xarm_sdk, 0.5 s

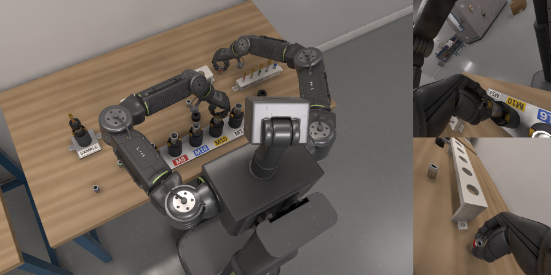R 639 -252 35, 0 0 -100, 71 71 0, 14, tips 13 22 105, 20 48 105, 5 48 106, -8 33 50, -18 33 45. L 383 -89 156, -1 0 -100, 50 87 0, 13, tips 13 -24 104, 21 -50 105, 5 -50 105, -9 -36 47, -18 -35 43. Base. Camera -158 322 1284, 38 -26 -89, -48 -88 5
right.set_servo_cartesian([639.1, -251.7, 35.3, -179.8, 0.1, 135.1])
right.set_gripper_position(143)
right.move_thumb(12.7, 22.1, 104.8)
right.move_index(19.8, 47.9, 105.4)
right.move_middle(4.7, 48.4, 105.6)
right.move_ring(-8.0, 33.3, 49.9)
right.move_little(-17.7, 32.8, 45.3)
left.set_servo_cartesian([383.3, -88.9, 155.9, -179.9, -0.4, 150.0])
left.set_gripper_position(135)
left.move_thumb(13.0, -24.2, 103.9)
left.move_index(20.7, -49.6, 105.1)
left.move_middle(4.6, -49.6, 105.0)
left.move_ring(-8.7, -35.7, 46.9)
left.move_little(-18.2, -35.0, 42.5)
base.move(0.0, 0.0, 0.0)

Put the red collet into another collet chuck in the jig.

right.set_servo_cartesian([637.8, -249.8, 60.9, -179.8, 0.0, 137.1])
right.set_gripper_position(0)
right.move_thumb(13.7, 32.1, 102.7)
right.move_index(18.9, 43.5, 103.4)
right.move_middle(4.7, 44.4, 103.6)
right.move_ring(-9.0, 35.2, 47.4)
right.move_little(-18.0, 34.8, 42.7)
left.set_servo_cartesian([383.3, -89.1, 155.9, -179.5, -0.2, 150.5])
left.set_gripper_position(3)
left.move_thumb(13.0, -27.0, 103.9)
left.move_index(20.6, -48.4, 105.0)
left.move_middle(4.5, -48.5, 104.9)
left.move_ring(-8.9, -35.9, 46.7)
left.move_little(-17.6, -34.2, 43.1)
base.move(-0.2, 0.0, 0.0)
